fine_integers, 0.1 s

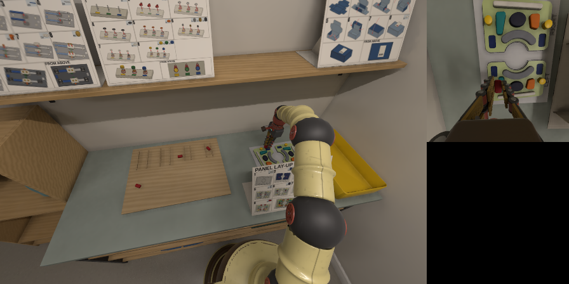R 769 -36 85, -1 1 -100, -93 -38 1, 18. Base. Camera 58 205 904, 62 12 -77, 19 -98 0
76910,-3600,8527,26077,-17516,-183,1781,0,0,0

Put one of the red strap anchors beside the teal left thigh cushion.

78794,-5595,7113,26083,-17502,-2,823,1,1,-3
